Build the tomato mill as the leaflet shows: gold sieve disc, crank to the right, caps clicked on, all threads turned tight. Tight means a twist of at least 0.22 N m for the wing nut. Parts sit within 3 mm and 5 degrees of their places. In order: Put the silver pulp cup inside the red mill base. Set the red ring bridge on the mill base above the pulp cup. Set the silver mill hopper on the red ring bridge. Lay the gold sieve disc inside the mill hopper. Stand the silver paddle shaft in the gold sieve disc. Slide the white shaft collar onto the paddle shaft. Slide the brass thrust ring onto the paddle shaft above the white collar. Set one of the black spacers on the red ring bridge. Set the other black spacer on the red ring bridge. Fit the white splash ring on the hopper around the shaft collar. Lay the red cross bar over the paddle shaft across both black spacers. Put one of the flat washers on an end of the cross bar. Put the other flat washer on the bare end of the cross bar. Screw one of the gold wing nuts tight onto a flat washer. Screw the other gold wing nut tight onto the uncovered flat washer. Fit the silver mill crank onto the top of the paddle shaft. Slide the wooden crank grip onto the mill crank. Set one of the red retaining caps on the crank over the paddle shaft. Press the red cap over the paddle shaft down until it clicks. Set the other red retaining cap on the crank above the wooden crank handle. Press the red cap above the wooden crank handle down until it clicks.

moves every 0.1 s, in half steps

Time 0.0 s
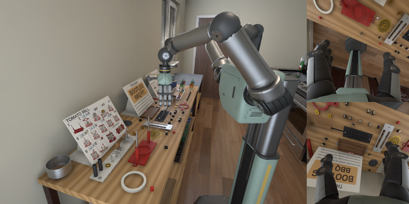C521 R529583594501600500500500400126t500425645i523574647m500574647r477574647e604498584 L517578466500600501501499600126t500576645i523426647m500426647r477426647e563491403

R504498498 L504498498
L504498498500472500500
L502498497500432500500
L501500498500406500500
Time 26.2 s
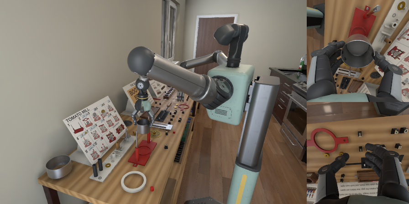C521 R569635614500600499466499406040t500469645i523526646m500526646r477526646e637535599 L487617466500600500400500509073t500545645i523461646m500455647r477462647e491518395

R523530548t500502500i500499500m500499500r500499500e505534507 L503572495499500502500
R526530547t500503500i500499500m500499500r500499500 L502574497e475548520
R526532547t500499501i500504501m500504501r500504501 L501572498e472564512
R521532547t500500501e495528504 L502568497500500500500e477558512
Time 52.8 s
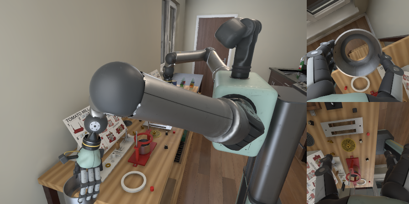C521 R527607526500600499593500464126t500424645i523603629m500574646r477603629e598526541 L436621361473594478436499577108t500562646i523441648m500436647r477439647e485521318

R517474526501494498500e514478492
R507486511
hold
hold
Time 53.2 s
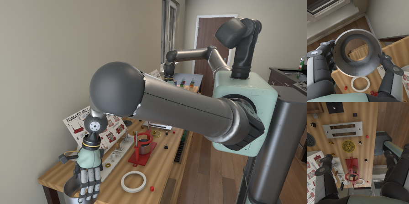C521 R529604529501600499594499466126t500424645i523603629m500574646r477603629e601524540 L436621361473594478436499577108t500562646i523441648m500436647r477439647e485521318

hold
hold
hold
R505498496
hold
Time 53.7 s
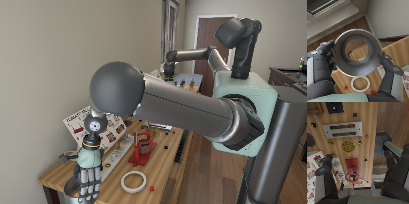C521 R529604529501600499594499466126t500424645i523603629m500574646r477603629e601524540 L436621361473594478436499577108t500562646i523441648m500436647r477439647e485521318

hold
Lt500470501r500516502
hold
R501498498t500502500m500498500 L503496499
R498502496t500505500m500495500 L505480503
R492510493500502500500t500508500m500492500 L507460508500502500500
R489514491t500510500m500490500 L514454524500506500500
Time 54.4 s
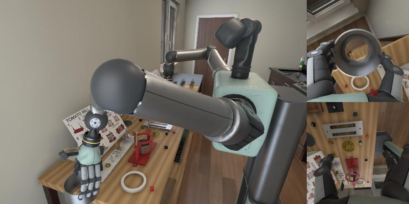C521 R528606528501600499594499465122t500429645i523603629m500569647r477603629e599523540 L437617362473594478437499577108t500562646i523441648m500436647r477439647e486519318

R489514491502502501500t500511500m500490500 L523460541500506500500
R488516493502504501500t500509500m500490500 L530466556500506500500
R486518492499504502500t500507500m500490500 L534470566500508500500e497476549
R483520490499504502500t500506500m500489500 L535476571500508500500e502462561
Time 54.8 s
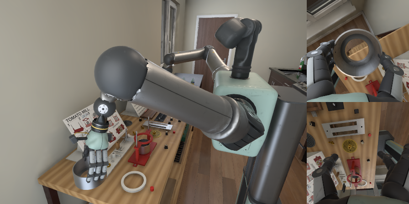C521 R524610526500600500593500463098t500440645i523603629m500556647r477603629e595523540 L443610374472594480441499581108t500562646i523441648m500436647r477439647e486514325

R483520490500506500500t500506500m500489500 L537480572500508500500e506460566
R482522487500506500500t500507500m500488500 L538482570500508500500e504472565
R480524486t500508499m500488500 L536482569500508500500e501482558
R478524485502504501500t500508500m500488500 L536482569501508498500e501486558
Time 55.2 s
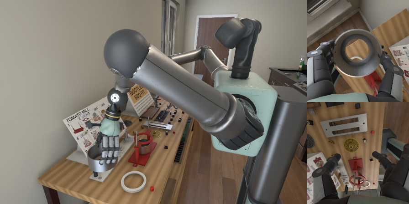C521 R520615524501600499591499460077t500447645i523603629m500542647r477603629e589523540 L451606390470594481446500584108t500562646i523441648m500436647r477439647e487507339

R480522486502506501500t500509500m500488500 L536484569501508498500e508480562
R480524486499506502500t500509500m500488500 L537482572500510500500e520470569
R481526489499504502500t500509500m500490500e470522504 L537480572502510501500e521474568
R483526490500504500500t500509500m500495500e468524503 L537480572502508501500e515486562
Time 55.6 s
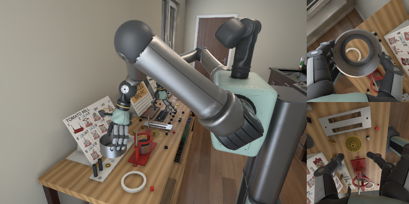C521 R515621522500600500590500456054t500457645i523603629m500528647r477603629e583525539 L458603407469594484452500588108t500562646i523441648m500436647r477439647e491501353

R482526487500506500500t500509500m500497500 L537482572500508500500e512494563
R482528487502506501500t500510500m500498500 L536484569501508498500e515496562
R484528488502506501500t500512500 L536482569501508498500
R486528488t500506499i500499501m500490498r500499501e477526503 L536480569502508501500
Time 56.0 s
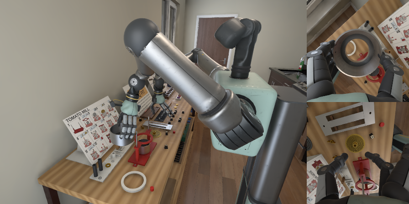C521 R511628520501600500588500452040t500467645i523603629m500525647r477603629e577527539 L466599423469594485457500590108t500562646i523441648m500436647r477439647e495499366

R487528490499504502500t500501500i500500501m500499500r500500499e477530503 L538482570502508501500e512508560
R491532492499506502500t500502499m500502500 L539482573500508500500
R489532491500506500500t500503500 L535482571500508500500
R491532492r500502498e476522498 L536482569500510500500
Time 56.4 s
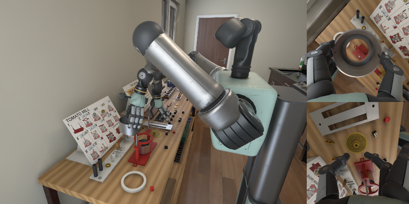C521 R508635518500600500586499449036t500471645i523602630m500524646r477599632e572532539 L474596439468594487463500593108t500562646i523441648m500436647r477439647e499500380

R491530492502504501500i500501499r500502498e481530501 L536482569502510501500
R493530492502506501500e483530502 L538484570502508501500
R493532492t500501500i500502498 L536486569502508501500
R494532494500504500500r500502498 L534500566501508498500
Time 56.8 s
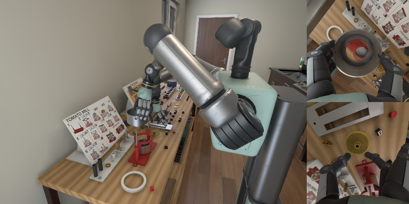C521 R506643517500600500584500446035t500473645i523601631m500525646r477598633e569538539 L482593455467594489469500595108t500562646i523441648m500436647r477439647e507501392

R498528496500504500500 L530516559501508498500
R498526496 L523540541500510500500
R498526496501502503500r500502498e495532504 L512560519502510501500
R500524496e498530503 L505572503502508501500
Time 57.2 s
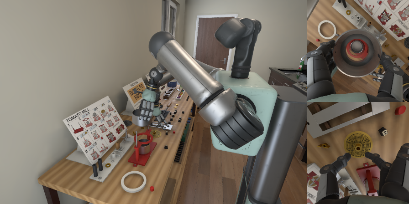C521 R505649517500600500583500444034t500473645i523601631m500525646r477596635e567543539 L487602466467594492476500597108t500562646i523441648m500436647r477439647e509507401

R502520497500502500500r500503497e494518499 L502574497500506500500
R500516496 L503570495500504500500
R502512497r500505496 L502562497
R503512499 L502550497500502500500
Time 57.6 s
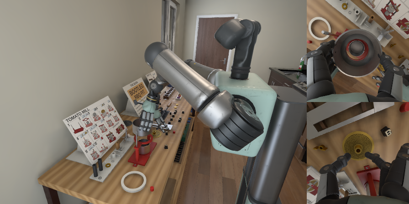C521 R505654517500600500582500443034t500473645i523601631m500525646r477595635e566546539 L487618465467594493479500598108t500562646i523441648m500436647r477439647e505516405

R501512498 L504536498
Rr500504496 L502518497
R502500497r500504496 L502504497
hold
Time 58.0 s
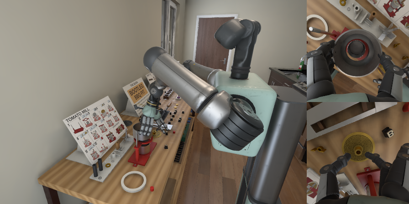C521 R505656517500600500582500443034t500473645i523601631m500525646r477599633e565547539 L487623466467594493479500598108t500562646i523441648m500436647r477439647e505519406

Rr500503498
hold
Rr500504496
Rr500502498 L500496496
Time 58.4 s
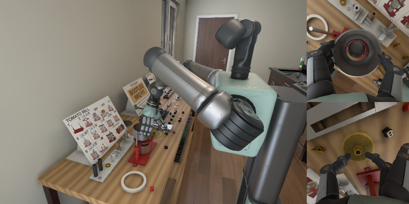C521 R505656517500600500582500443034t500473645i523601631m500525646r477601631e565547539 L487623466467594493479500598108t500562646i523441648m500436647r477439647e505519406

R499496497 L501496494
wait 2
R502498497
L502498497
hold
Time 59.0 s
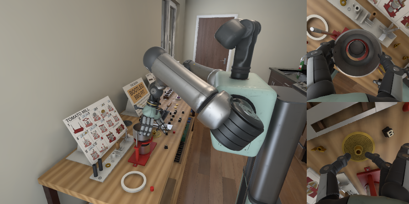C521 R504655517500600500582500443034t500473645i523601631m500525646r477602629e565547539 L487623465467594493479500598108t500562646i523441648m500436647r477439647e504519406

L505498496
L507500495
L506506497
L504510498e500504504
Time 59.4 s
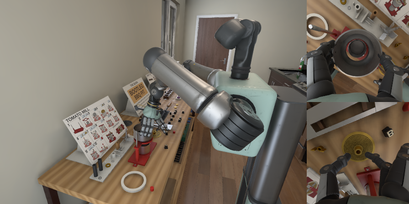C521 R505655517500600500582500443034t500473645i523601631m500525646r477602629e565547539 L488625465467594493479500598108t500562646i523441648m500436647r477439647e504519406

L502510497502500501500e500504504
L502506497e500504504
hold
L502498497
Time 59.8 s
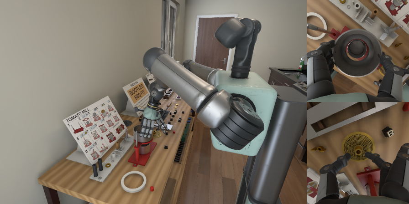C521 R504655517500600500582500443034t500473645i523601631m500525646r477602629e565546539 L488626465467594493479499598108t500562646i523441648m500436647r477439647e504519407

L502498497
hold
R502502497 L502500497
R503514495 L502508497
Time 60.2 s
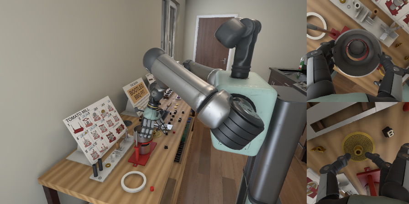C521 R505656516500600500582500443034t500473645i523601631m500525646r477602629e565546539 L488627465467594493479499598108t500562646i523441648m500436647r477439647e504520407

R504524493 L502512497
R503526495
R500520496
hold
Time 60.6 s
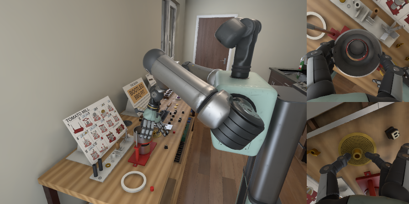C521 R505662516500600500583500444034t500473645i523601631m500525646r477602629e563549539 L488628465467594493479500598108t500562646i523441648m500436647r477439647e504521407

R501500498
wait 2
Rt500503500i500502498m500498500 L502502497t500482502i500510501m500513502r500509501
Rt500506500m500494500 Lt500497500i500502500m500502500r500502500
Rt500509500m500491500 Lt500501500i500499500m500499500r500499500
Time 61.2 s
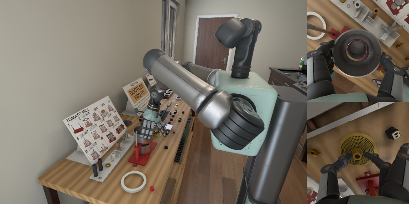C521 R505662516500600500582500443028t500477645i523600631m500522646r477602629e563549539 L488628465467594493479500598111t500563645i523440647m500435646r477438647e504521407

Rt500511500m500489500 L502502497
Rt500503499i500502498m500496499 Lt500500501i500499501m500499501r500499501
Rt500505498i500500499m500493497r500496503 Lt500500501
Rt500508496i500497503m500487494r500494505 Lt500503500i500497500m500497500r500497500
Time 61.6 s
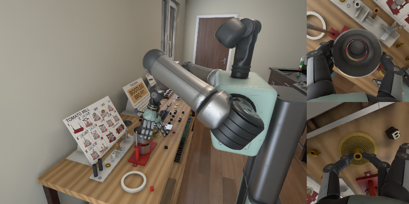C521 R505662516500600500582500443018t500481645i523598633m500517646r477600631e563549539 L488628465467594493479499598114t500565646i523438648m500433647r477436648e504521407

Rt500509496i500494504m500486494r500494505 Lt500508500i500492500m500493500r500492500
Rt500510497i500494504m500485495r500494505 Lt500510499i500490499r500491499
Ri500493505r500494505
Ri500493504r500493505 Lm500499500
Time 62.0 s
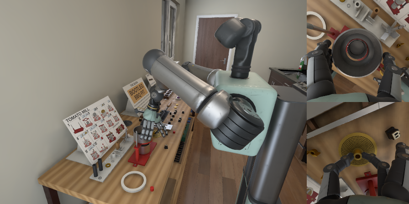C521 R505662516500600500582500443016t500482645i523591638m500516646r477593637e563549539 L488629465467594493479500598126t500575645i523428647m500426647r477427647e504521407

Ri500493504r500493504 Lt500501500i500498500
R502496497i500493504r500494504
R502490497t500510496i500493504m500486494r500494504 L501496498
R501480498i500493503r500494503 L501488498
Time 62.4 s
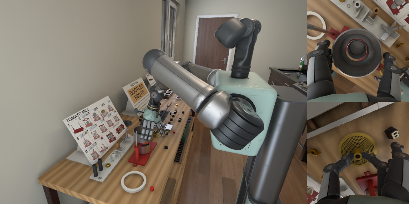C521 R505661516500600500582500443016t500482645i523582643m500516646r477586642e564549539 L488628465467594493479500598126t500576645i523426647m500426647r477427647e504521407

R501464498i500496502r500497501 L502470497
R502444497i500497501r500499500 L499450495501496498500
R503420495r500497501 L491432492502488497500
R503402495500498500500 L478424490502478492500
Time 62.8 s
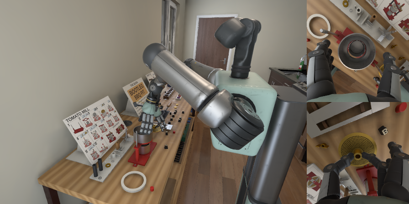C521 R505647516500600500583500444016t500482644i523578645m500516646r477581643e567544540 L486616465469595492473499596126t500576645i523426647m500426647r477427647e504515404

R501394494498494499500r500495502 L461430484503470490500
R498392492499492497500e508452493 L444444481506468490500
R492394482501492498500e500438484 L430464478506468490500
R490398466501492498500e491432476 L424482472505468491500
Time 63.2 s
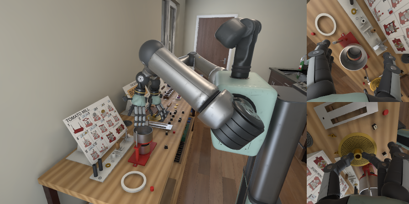C521 R504624513500600500586500448016t500482644i523578645m500516646r477578645e570533539 L473606461479597489451499587126t500576645i523426647m500426647r477427647e501513398

R487406451499492497500e482426467 L420498470505466491500
R481414436498492499500e473428459 L422510471507466492500
R477430424500490500500e466432450 L425522473508468493500
R474442413500490500500e458442445 L429532475508468493500
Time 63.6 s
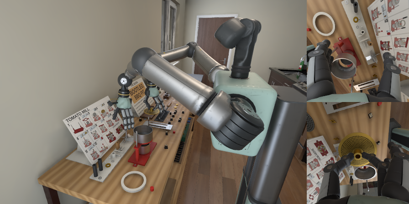C521 R499607499501600500589499455016t500482644i523578645m500516646r477578645e566517530 L456610456489599490430499571126t500576645i523426647m500426647r477427647e495519395

R472454405499492497500e448458447 L438548476508468493500
R469466401499492497500e442474448 L449560480510468494500
R468476400500492500500e442482445 L464572486510468494500
R469492401500492500500e442490445 L479578488509468496500
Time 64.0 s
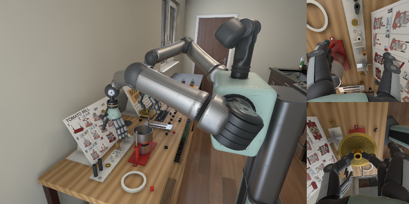C521 R492601478502600500592498460016t500482644i523578645m500516646r477578645e554510518 L445624452496600495414499552126t500576645i523426647m500426647r477427647e488531394

R472516408498492499500e436504447 L491580492509468496500
R477542420498492499500 L499580495508472498500
R485568445500492500500 L502582497507480500500
R491576472499494502500 L502572497504488500500
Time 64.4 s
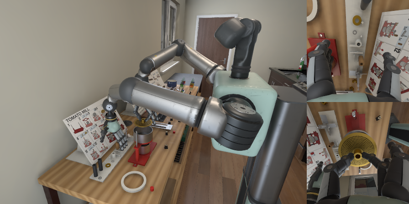C521 R487612463503600500594497466016t500482644i523578645m500516646r477578645e541513509 L444642452499600500406499535126t500576645i523426647m500426647r477427647e483544391

R499562490 L503556499
R503540499 L504534500
R504516500500500500500 L505514499
hold
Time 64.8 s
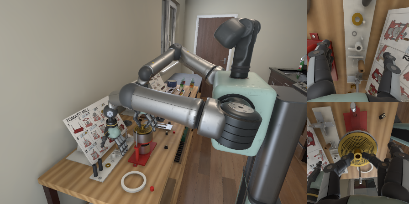C521 R487620463503600499594497466016t500482644i523578645m500516646r477578645e538519509 L444649452499600500406499534126t500576645i523426647m500426647r477427647e483549392

hold
R502498497
hold
hold
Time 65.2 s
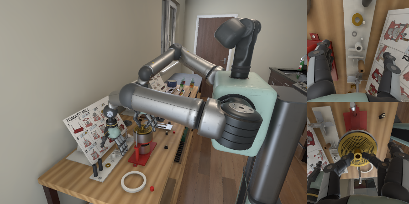C521 R487620463503600499594497466016t500482644i523578645m500516646r477578645e538519509 L444649452499600500406499534126t500576645i523426647m500426647r477427647e483549392

R503498499
hold
hold
R502500497
hold
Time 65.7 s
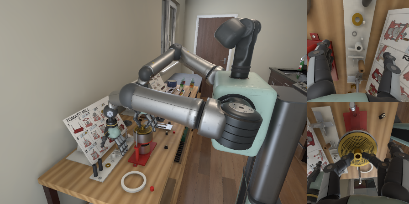C521 R487620463503600499594497466016t500482644i523578645m500516646r477578645e538519509 L444649452499600500406499534126t500576645i523426647m500426647r477427647e483549392

R501504498
R503506499
R503506499
R502506497
